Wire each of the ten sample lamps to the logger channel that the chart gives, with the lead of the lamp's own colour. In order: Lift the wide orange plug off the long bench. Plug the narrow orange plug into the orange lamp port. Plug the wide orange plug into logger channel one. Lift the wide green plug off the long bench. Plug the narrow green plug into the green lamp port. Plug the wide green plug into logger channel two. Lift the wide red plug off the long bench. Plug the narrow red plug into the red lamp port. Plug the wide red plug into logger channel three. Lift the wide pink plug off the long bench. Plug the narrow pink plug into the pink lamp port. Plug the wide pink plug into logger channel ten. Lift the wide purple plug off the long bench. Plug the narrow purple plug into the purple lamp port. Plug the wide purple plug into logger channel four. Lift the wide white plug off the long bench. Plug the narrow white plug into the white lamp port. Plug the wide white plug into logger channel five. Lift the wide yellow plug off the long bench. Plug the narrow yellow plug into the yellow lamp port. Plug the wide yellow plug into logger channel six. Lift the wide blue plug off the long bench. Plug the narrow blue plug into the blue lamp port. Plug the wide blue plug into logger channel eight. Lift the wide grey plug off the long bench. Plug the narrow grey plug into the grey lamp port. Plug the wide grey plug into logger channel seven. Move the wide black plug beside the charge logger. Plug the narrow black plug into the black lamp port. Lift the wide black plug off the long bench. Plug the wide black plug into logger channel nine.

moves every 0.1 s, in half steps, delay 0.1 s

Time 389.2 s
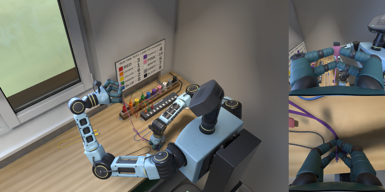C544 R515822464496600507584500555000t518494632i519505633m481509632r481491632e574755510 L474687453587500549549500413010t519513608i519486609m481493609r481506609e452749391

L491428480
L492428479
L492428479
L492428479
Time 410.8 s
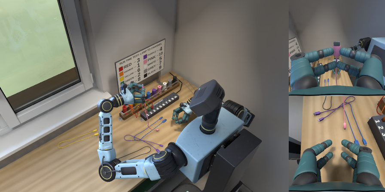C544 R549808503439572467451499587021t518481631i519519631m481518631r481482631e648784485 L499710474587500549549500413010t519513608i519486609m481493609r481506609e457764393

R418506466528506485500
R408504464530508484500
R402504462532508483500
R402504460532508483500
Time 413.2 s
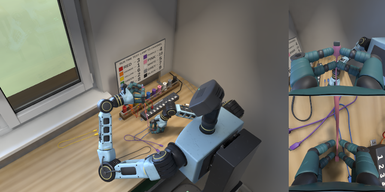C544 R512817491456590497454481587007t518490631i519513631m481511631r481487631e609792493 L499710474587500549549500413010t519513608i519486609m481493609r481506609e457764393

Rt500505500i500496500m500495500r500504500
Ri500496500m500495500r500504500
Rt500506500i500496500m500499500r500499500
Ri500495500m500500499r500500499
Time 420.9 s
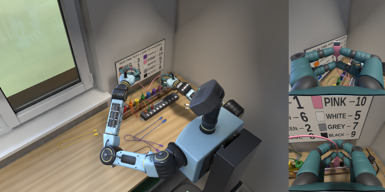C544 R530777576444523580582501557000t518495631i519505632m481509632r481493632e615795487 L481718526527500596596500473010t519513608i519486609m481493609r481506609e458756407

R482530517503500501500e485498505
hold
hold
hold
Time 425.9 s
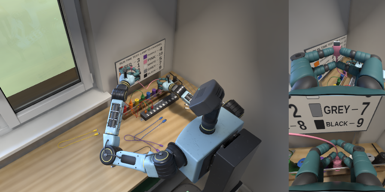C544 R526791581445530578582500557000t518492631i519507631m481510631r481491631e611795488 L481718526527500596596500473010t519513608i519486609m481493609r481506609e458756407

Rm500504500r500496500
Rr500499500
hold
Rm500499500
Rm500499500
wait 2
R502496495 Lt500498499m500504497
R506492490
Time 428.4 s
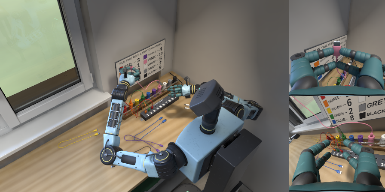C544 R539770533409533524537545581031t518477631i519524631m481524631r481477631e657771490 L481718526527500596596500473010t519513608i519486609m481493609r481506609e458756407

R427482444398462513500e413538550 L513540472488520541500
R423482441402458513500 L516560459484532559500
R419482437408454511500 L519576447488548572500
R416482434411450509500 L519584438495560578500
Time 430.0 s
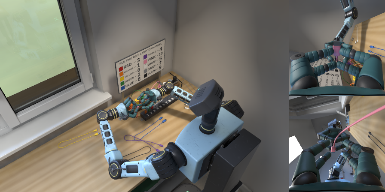C544 R492763501422496438507599485031t518477631i519524631m481524631r481477631e602784502 L488760493590501543509597478010t519513608i519486609m481494609r481506609e467777400

hold
L503500496502502499500
hold
hold
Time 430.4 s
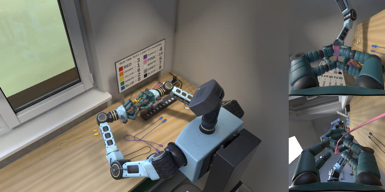C544 R491763501422496438507599485031t518477631i519524631m481524631r481477631e601784502 L488762492591498540508599485010t519513608i519486609m481494609r481506609e469778401

R497500495500502500500
R493498490499504498500
R483498484499508498500
R475498476499512498500
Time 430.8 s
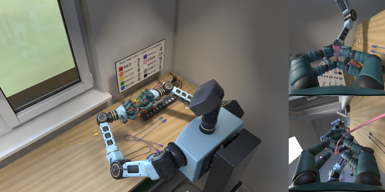C544 R490763500421496439507598484031t518477631i519524631m481524631r481477631e601785502 L488762492592498540509599485010t519513608i519486609m481494609r481506609e469778401

R473498475499512498500
R474498477
R481498483
R488498488
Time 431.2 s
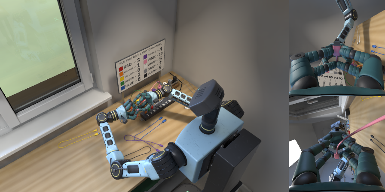C544 R486763497418497443508598483031t518477631i519524631m481524631r481477631e600785501 L488762492592498540509599485010t519513608i519486609m481494609r481506609e469778401

hold
hold
R501498497
R501498497
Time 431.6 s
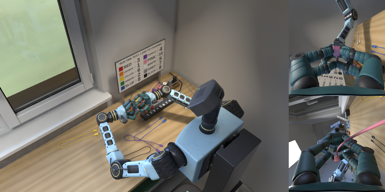C544 R484763496417497444508598483031t518477631i519524631m481524631r481477631e599785501 L488762492592498540509599485010t519513608i519486609m481494609r481506609e469778401

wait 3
R504498498500502500500t500505500i500495500m500495500r500505500
hold
Rt500505500i500495500m500495500
Rt500505500i500495500m500495500r500505500
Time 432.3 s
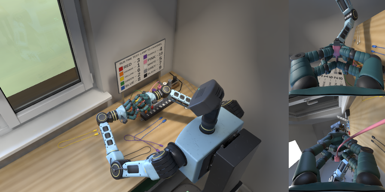C544 R484763496417497444508598483025t518480631i519521631m481521631r481479631e599786501 L488762492592498540509599485010t519513608i519486609m481494609r481506609e469778401

Rt500505500i500495500m500495500r500505500
Rt500505500i500495500m500495500
Rt500505500i500495500m500495500r500505500
Rt500505500i500495500m500495500r500505500
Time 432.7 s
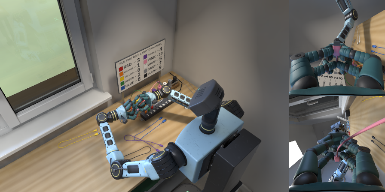C544 R484763496417497445508598483014t518485631i519516631m481516631r481485631e599786500 L488762492592498540509599485010t519513608i519486609m481494609r481506609e469778401

Rt500505500i500495500m500495500r500505500
Rt500505500i500495500m500495500r500505500
Rt500505500i500495500m500495500r500505500
Rt500505500i500495500m500495500r500505500
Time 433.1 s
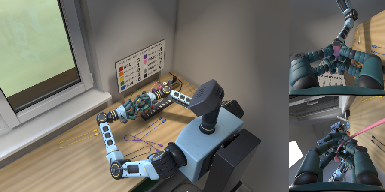C544 R484763496417497445508598483003t518491631i519510631m481510631r481490631e599786500 L488762492592498540509599485010t519513608i519486609m481494609r481506609e469778401

Rt500505500i500495500m500500499r500500499
Rt500506500i500494500r500500499
Ri500493499m500500499r500500499
Rt500503499i500494499m500499500
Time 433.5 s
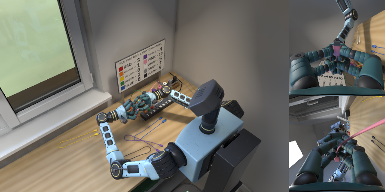C544 R484763496417497445508598483000t518495632i519508632m481510631r481491631e599786500 L488762492592498540509599485010t519513608i519486609m481494609r481506609e469778401

Rt500506497i500491496m500493498r500506498
Rt500510494i500486492m500487495r500512495
Rt500514492i500480488m500482491r500517492
Ri500480489m500483492r500517492
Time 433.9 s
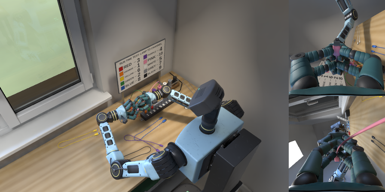C544 R484763496417497445508598483000t518496632i519507633m481509631r481492631e599786500 L488762492592498540509599485010t519513608i519486609m481494609r481506609e469778401

Rm500483492
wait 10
Li500503498m500503498
Lt500499499i500501499m500501499r500499499
Lt500501500i500499500m500499500r500501500
Lt500503500i500497500m500497500r500503500
Lt500505500i500495500m500495500r500505500
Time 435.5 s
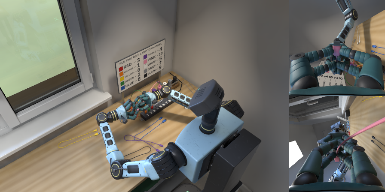C544 R484763496417497445508598483000t518497631i519507632m481509631r481492631e599786500 L488762492592498540509599485011t519513608i519486609m481493609r481506609e469778401

Lt500507500i500493500m500490500r500511500
Lt500504500i500497500
Lt500501500i500500501
Lt500499501i500502500
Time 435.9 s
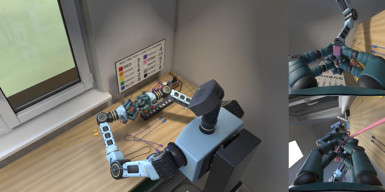C544 R484763496417497445508598483000t518497631i519507632m481509631r481492631e599786500 L488762492592498540509599485023t519519608i519480609m481485609r481515609e469778401

hold
Lm500499500
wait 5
L503498501
hold
hold
L504500498
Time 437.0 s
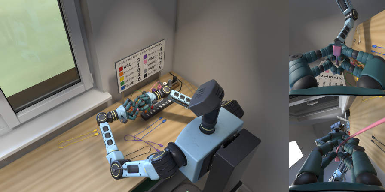C544 R484763496417497445508598483000t518497631i519507632m481509631r481492631e599786500 L488762492592498540509599485020t519518609i519482609m481482609r481518609e469778401

hold
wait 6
L493498494
L482498491
R500500504511500499500 L463498482
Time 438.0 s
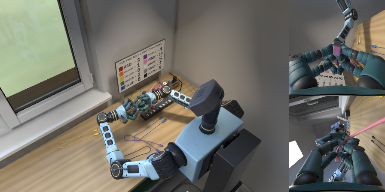C544 R484763496417497445508598483000t518497631i519507632m481509631r481492631e599786501 L488762492592498540509599485020t519518609i519482609m481482609r481518609e469778401

R496502511522500496500 L448500474e481480493
R492504521547502491500 L436500468
R489506532569504487500 L433502465
R486508540589504482500 L442500472
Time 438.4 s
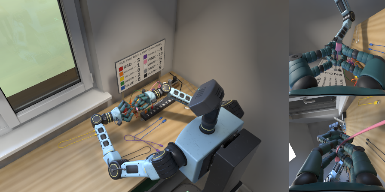C544 R483764498417507445510599497000t518497631i519507632m481509631r481492631e599783503 L480762488592498540509598485020t519518609i519482609m481482609r481518609e466776400

R483510543599506480500 L458500478
R481512544603506480500 L482502484494504505500
R480512543603506480500 L504508485486508513500
R481514540603506480500 L524518480474516525500
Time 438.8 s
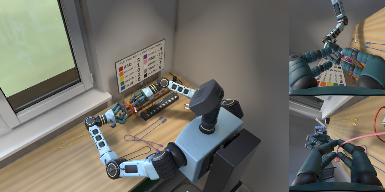C544 R480767504418541460521586547000t518497631i519507632m481508631r481492631e596772512 L473762485592499539508598484020t519518609i519482609m481482609r481518609e464773399

R480516538603506480500 L539528475463520538500
R481518535605506479500 L549536468452522547500
R482520533603506480500 L557540466447522556500
R494518538595508481500 L560546463447518561500
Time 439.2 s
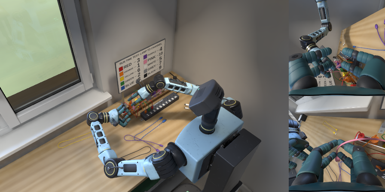C544 R477770511424564493530545584000t518497631i519507632m481508631r481492631e592762516 L479767481593524528486593465020t519518609i519482609m481482609r481518609e462770399

R512516549582512486500e492468511 L564548463449516564500e481466498
R549510570559516490500e530480517 L566550462453510569500
R584504589537520494500e569486525 L571550462456506572500
R611498604519522498500 L572554461462500573500
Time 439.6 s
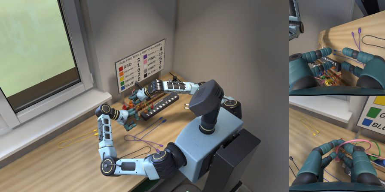C544 R480773521430567526538504592000t518497631i519507632m481508631r481492631e590756518 L488776475580560509454569445020t519518609i519482609m481482609r481518609e459765398

R626496613507524501500 L574556460467496575500
R630496616504526503500 L578560459474492576500
R633496616502526504500e622488506 L579564456481490577500
R633496616502526504500e619480499 L582570454488486578500e498478529
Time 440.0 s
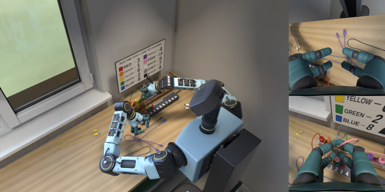C544 R499772538434564539550499587000t518497631i519507632m481508631r481492631e607755521 L499786468548587497433535434020t519518609i519482609m481482609r481518609e458762398

R633494618501526502500e615474494 L584574454497484577500e505484539
R633494616501526502500e607472487 L575582458502486565500
R633494616502528504500 L561588465506490550500
R630496607505526506500 L539592475506494531500
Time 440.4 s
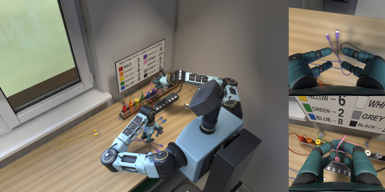C544 R520772557439563548561500579000t518497631i519507632m481508631r481492631e626752520 L511799462510599498431505428020t519518609i519482609m481482609r481518609e458760403

R625502596512526512500 L522592485
R618512566525526524500 L509576491503498505500
R605522534536524534500 L502558495
R578528505535516532500 L500532496
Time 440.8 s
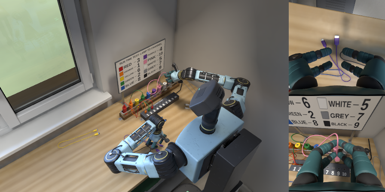C544 R540772572442554561572500569000t518497631i519507632m481508631r481492631e642748515 L514813460500600500432500426020t519518609i519482609m481482609r481518609e461765405

R549526490527508525500
R526524485519504517500
R516524486516502515500 L499502498
R503520483516500515500e511540481
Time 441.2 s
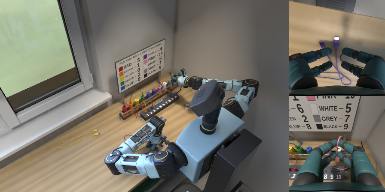C544 R548776572440536571576500565000t518497631i519507632m481508631r481492631e653745509 L514815459500600500432500426020t519518609i519482609m481482609r481518609e462767404

R510520484516500515500e512578465
R520540491512504512500e511610448
R529566500511508510500e506628433
R528584502e494630427
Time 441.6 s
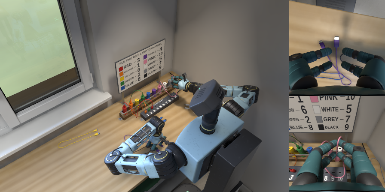C544 R549780570437526573576501565000t518497631i519507632m481508631r481492631e655753505 L514816459500600500432500426020t519518609i519482609m481482609r481518609e462767404

R518590500e481624427
R509574500e478598440
R504554498e479570455
R501530497
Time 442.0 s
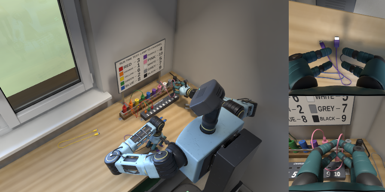C544 R552793571439523576578501563000t518497631i519507632m481508631r481492631e653772494 L514816459500600500432500426020t519518609i519482609m481482609r481518609e462767404

hold
R501504497
hold
hold
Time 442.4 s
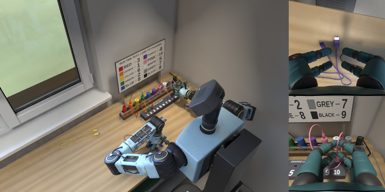C544 R552796571439523576578501563000t518497631i519507632m481508631r481492631e652777491 L514816459500600500432500426020t519518609i519482609m481482609r481518609e462767404

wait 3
R498496496 L499500498
L496500497
hold
R498498496
hold
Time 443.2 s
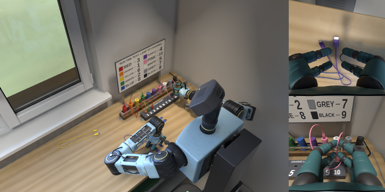C544 R552796571439523576578501563000t518497631i519507632m481508631r481492631e652777491 L514816459500600500432500426020t519518609i519482609m481482609r481518609e461767403

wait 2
R501492497
R501486497e499502498
R501474497e500500500
R501462497e500500500
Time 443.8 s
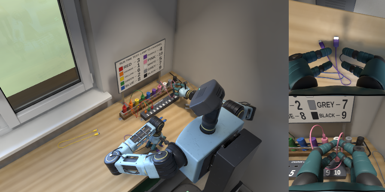C544 R552795571439523576578501563000t518497631i519507632m481508631r481492631e652777491 L514816459500600500432500426020t519518609i519482609m481482609r481518609e461767403

R500448500e501494506
R498438501499500498500e502488513
R499434512496502497500e498482523
R499434521493504494500
